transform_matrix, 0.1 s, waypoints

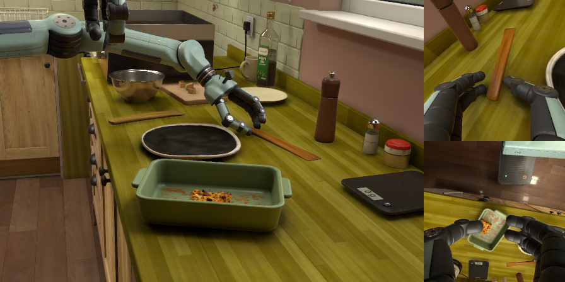R 450 -284 334, 0 0 -100, 0 100 0, 40, tips 0 -32 158, 15 30 160, -15 30 160. L 940 98 26, 50 -61 -62, -85 -49 -22, 36, tips 0 30 176, 15 -28 178, -15 -28 178. Camera 266 -1147 471, 38 86 -33, 92 -39 4
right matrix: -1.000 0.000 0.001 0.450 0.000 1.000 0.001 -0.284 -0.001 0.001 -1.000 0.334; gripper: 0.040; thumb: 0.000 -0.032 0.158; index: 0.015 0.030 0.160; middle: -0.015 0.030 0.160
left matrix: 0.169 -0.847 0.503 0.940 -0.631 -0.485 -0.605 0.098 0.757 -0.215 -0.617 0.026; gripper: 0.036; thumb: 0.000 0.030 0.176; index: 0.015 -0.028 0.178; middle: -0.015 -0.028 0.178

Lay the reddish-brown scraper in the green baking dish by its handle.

right matrix: -1.000 0.000 0.000 0.450 0.000 1.000 0.001 -0.284 0.000 0.001 -1.000 0.334; thumb: 0.000 -0.032 0.159; index: 0.015 0.031 0.160; middle: -0.015 0.031 0.160
left matrix: 0.129 -0.858 0.498 0.940 -0.648 -0.453 -0.612 0.107 0.750 -0.244 -0.614 0.023; gripper: 0.023; thumb: 0.000 0.024 0.177; index: 0.015 -0.021 0.178; middle: -0.015 -0.022 0.178
